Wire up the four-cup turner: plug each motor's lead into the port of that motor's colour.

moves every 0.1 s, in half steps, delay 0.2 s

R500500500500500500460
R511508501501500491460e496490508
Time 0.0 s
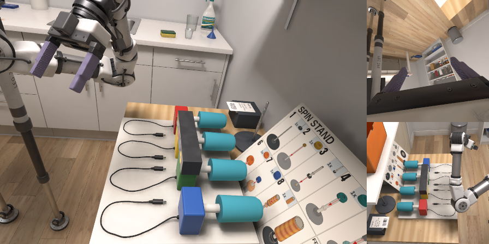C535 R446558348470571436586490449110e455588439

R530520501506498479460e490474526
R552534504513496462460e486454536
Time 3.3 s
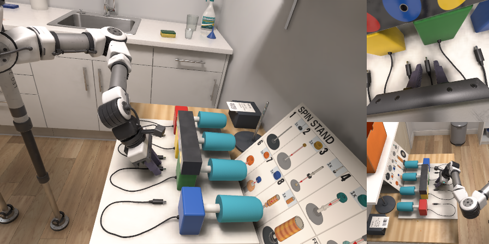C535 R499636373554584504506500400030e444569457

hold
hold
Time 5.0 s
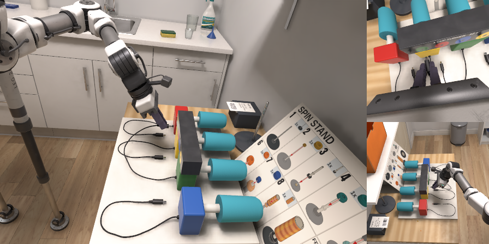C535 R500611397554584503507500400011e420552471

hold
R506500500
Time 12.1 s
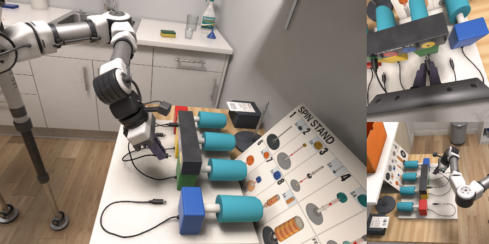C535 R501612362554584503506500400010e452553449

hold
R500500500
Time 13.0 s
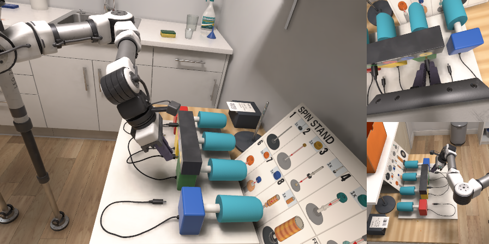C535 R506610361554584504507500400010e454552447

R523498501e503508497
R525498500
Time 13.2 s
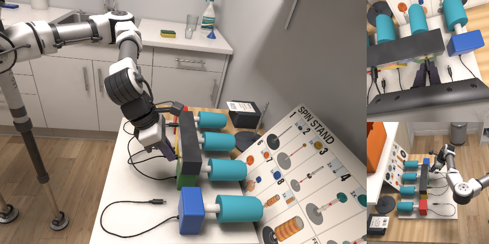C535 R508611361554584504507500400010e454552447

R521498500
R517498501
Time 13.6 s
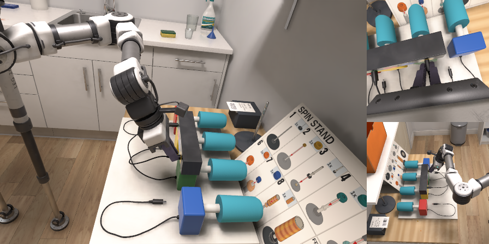C535 R509611361552585504507501400010e455553446

hold
R496498499499500498500
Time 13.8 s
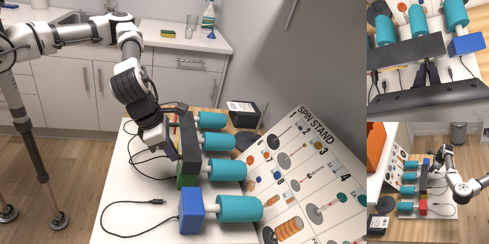C535 R509611361552585504507500400010e455553446

R496498499
hold
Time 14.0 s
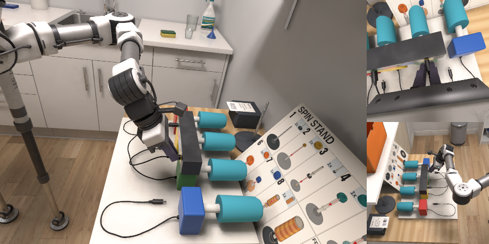C535 R509611361554584504507500400010e454553446

R500500500
hold
hold
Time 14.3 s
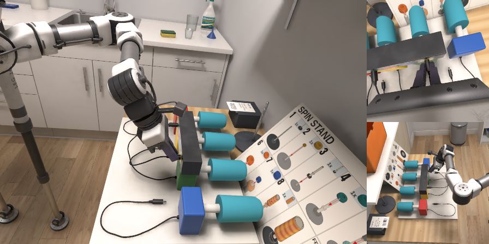C535 R509611361554584504507500400010e454553446

hold
R498500501500500500519
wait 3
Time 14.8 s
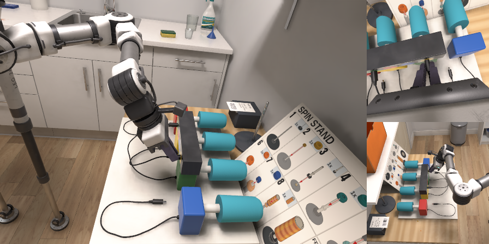C535 R509611361554584504507500400010e454553446

hold
hold
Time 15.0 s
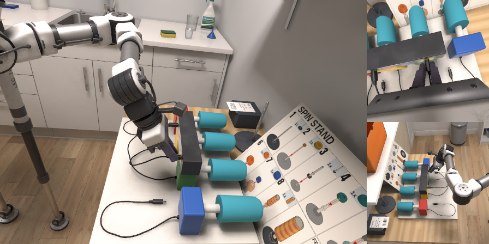C535 R509611361554584503507500400020e454553447

R500498500
R491488499
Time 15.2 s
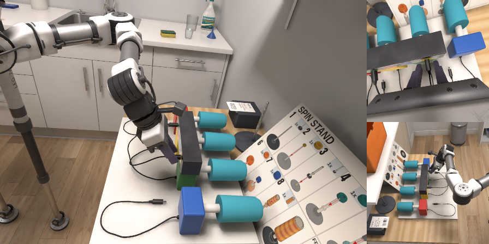C535 R509611361554584504507500400029e454553447

R480476496
R464466480
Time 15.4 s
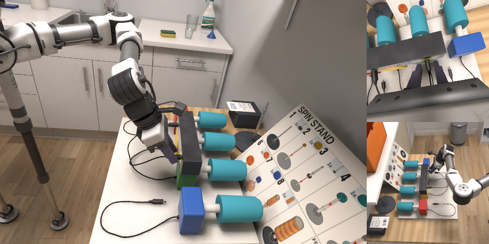C535 R509610361554584504507500400029e454553447

R454466460499498498500
R451490440501498497500
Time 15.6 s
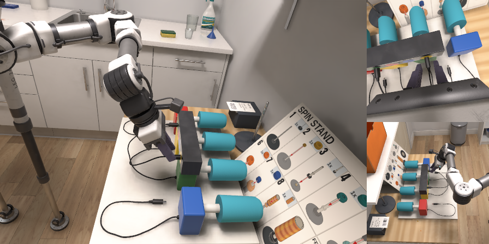C535 R506607360554584503507500400029e454552447

R458522429501498497500
R474558437e546530435
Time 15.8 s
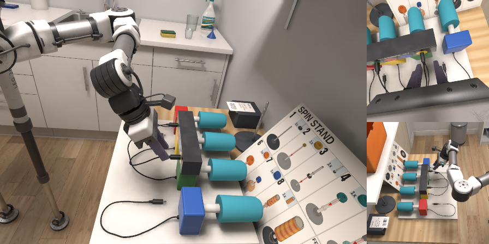C535 R501604355555584504508499400029e455549444

R487584454e535548453
R500594473e523556465
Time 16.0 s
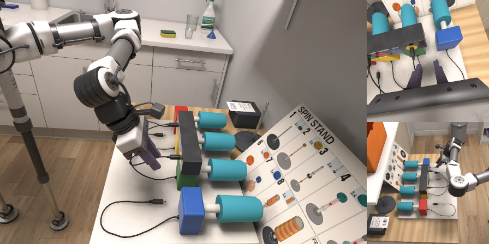C535 R497607348555583504508500400029e460549438

R505592482
R510574491
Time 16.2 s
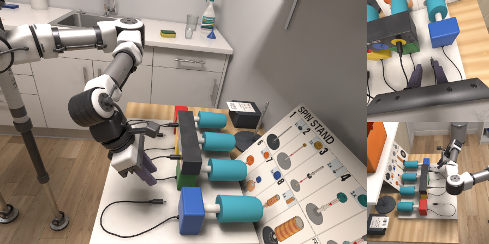C535 R496617344555583504508500400029e464554432

R510550497
R506526500
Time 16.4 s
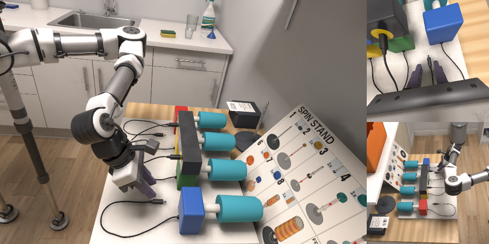C535 R497626342555583504508500400029e466560430

R502510499
hold
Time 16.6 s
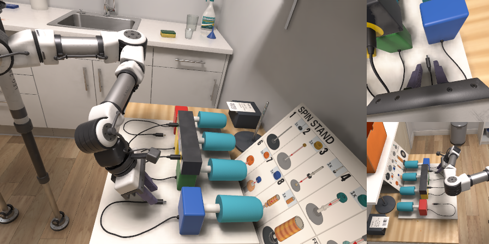C535 R498631342555583504508500400029e466562429

hold
R504508501
R509518501500502500500
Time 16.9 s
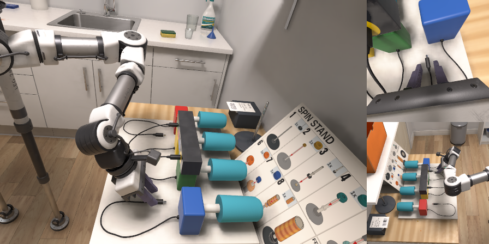C535 R498631342555583504508500400029e467563429

R511524501
R511524501500504500500
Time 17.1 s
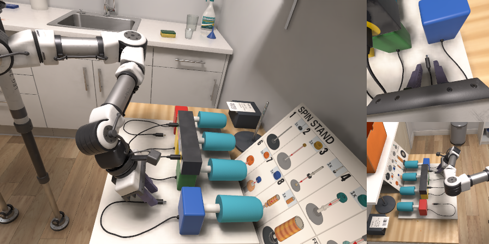C535 R499632342555583504508500400029e467563429

R506516500
hold
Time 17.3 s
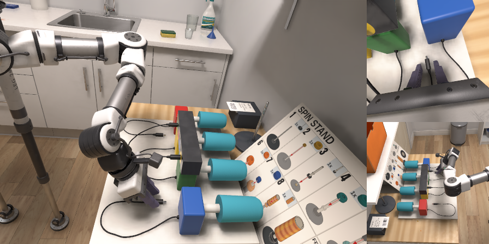C535 R500634342555583504507500400029e466564429

R500500500
R500500500500500500470
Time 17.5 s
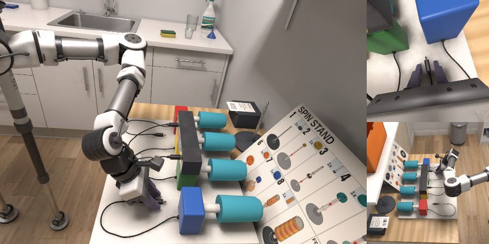C535 R501636342555583503506500400029e466565429

hold
hold
hold
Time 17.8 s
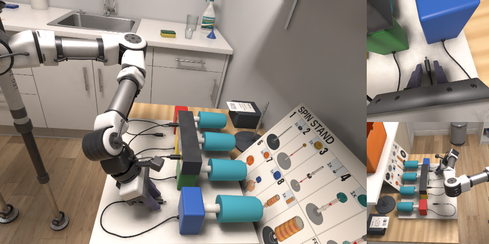C535 R501636342555583503506500400029e466565429

hold
hold
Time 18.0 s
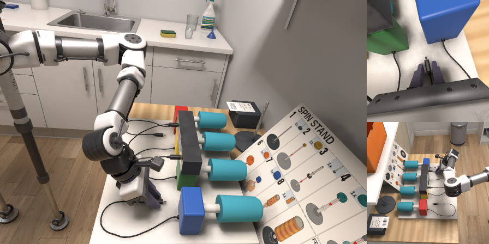C535 R501636342555583503506500400014e466565429

R500496500
R498484501
R496466501
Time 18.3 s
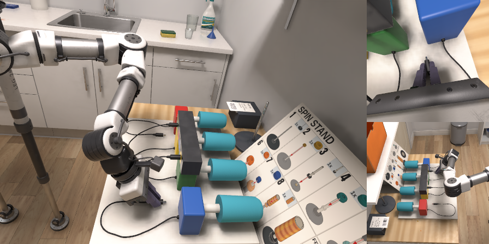C535 R501636342555583503506500400010e466565429

R494442506
R494422513e488458523
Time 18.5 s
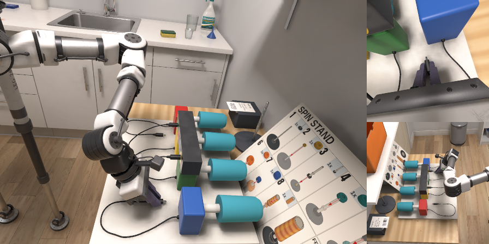C535 R500635342555583503506500400010e466564429

R493408523e481456527
R493404530
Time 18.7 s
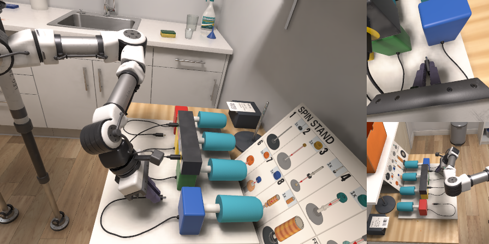C535 R500630343555583503506500400010e466561430

R493410542
R496422552
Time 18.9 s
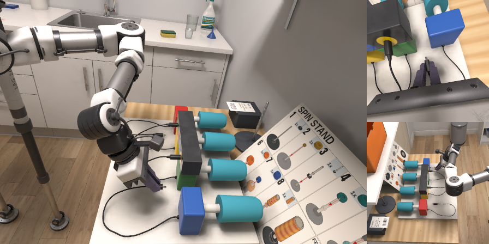C535 R499620345555583503506500400010e464556433

R502452573
R510482589500498500500
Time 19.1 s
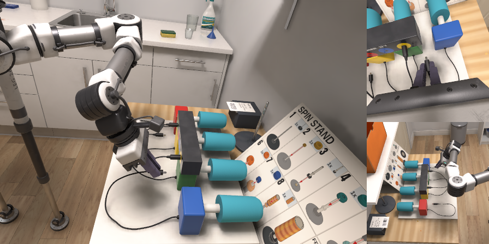C535 R498611349555583503506500400010e461551437

R516510589e434516576
R518524576e444524560
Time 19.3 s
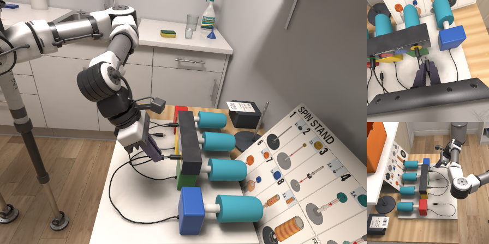C535 R498605356555583503506500400010e455547444

R518532551e465524536
R515530527e484512516
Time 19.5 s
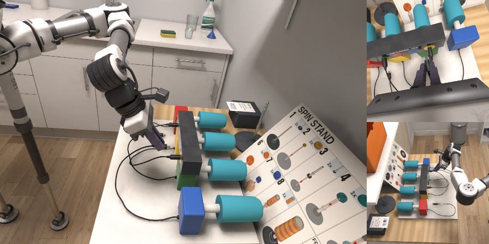C535 R500605365555583503506500400010e448548452

R509520510
hold
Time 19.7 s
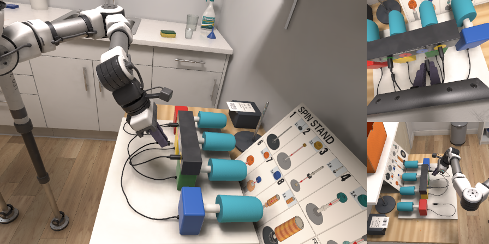C535 R502608371555583503506500400010e444551456

hold
hold
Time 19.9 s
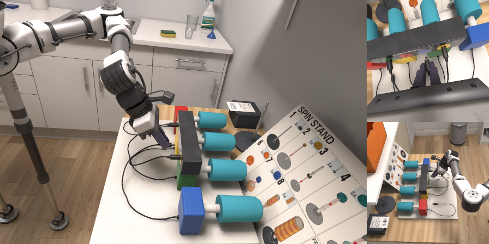C535 R503611373555583504507500400010e443551457

hold
R506500500
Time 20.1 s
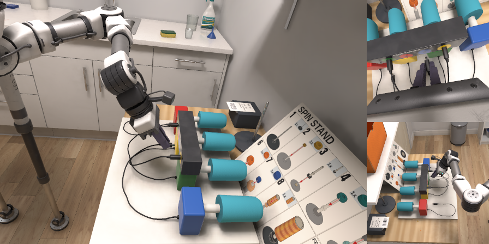C535 R503611373555583504507500400010e443551457

R513498502
R518498503
R520498502
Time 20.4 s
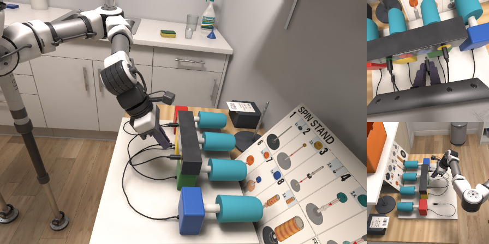C535 R504611373555583504507500400010e444551457

R521500502
R521500502
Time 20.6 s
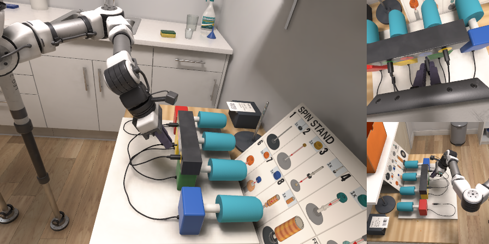C535 R505610373555583504507500400010e444551456

R523498501
R523498501
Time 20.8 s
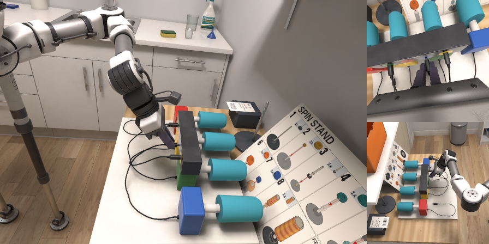C535 R507611373555584504507500400010e444551456

R519498500499500496500
hold
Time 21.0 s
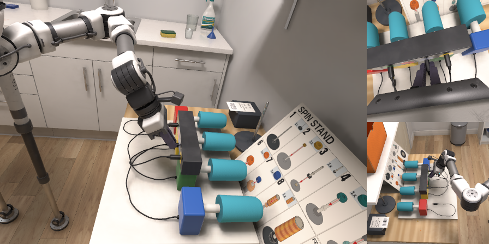C535 R508611373554584504507500400010e445551456

R506498498
R496498499
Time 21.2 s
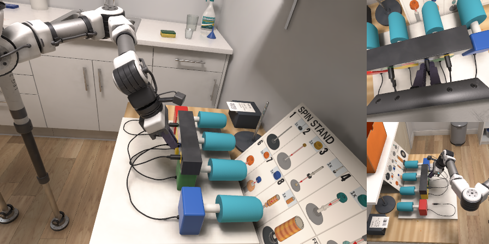C535 R509611373554584504507501400010e445551455

R493498498
hold
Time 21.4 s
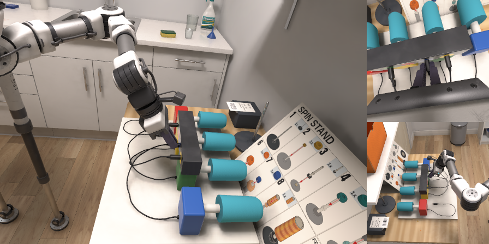C535 R509611373554584504507500400010e445551456

hold
R500498500
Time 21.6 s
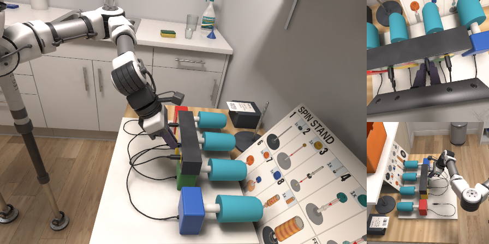C535 R509611373556583504507500400010e444551456

hold
hold
